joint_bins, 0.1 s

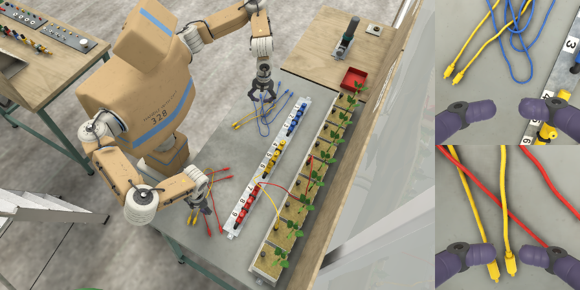R joints 93 27 -114 106 -68 -4 167, 356 -212 892, 0 0 -100, 100 1 0, 18, tips 0 -18 130, 0 17 131. L joints 121 50 -116 119 -77 11 -3, 359 329 1034, 7 0 -100, 94 35 7, 18, tips 0 17 130, 0 -17 131. Torso joints 561. Base. Camera 637 -525 2083, -27 45 -85, 86 52 0

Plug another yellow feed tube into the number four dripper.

123 133 126 126 132 123 125 36 128 128 128 128 128 128 128 128 128 128 128 128 128 37 128 128 128 128 128 128 128 128 128 128
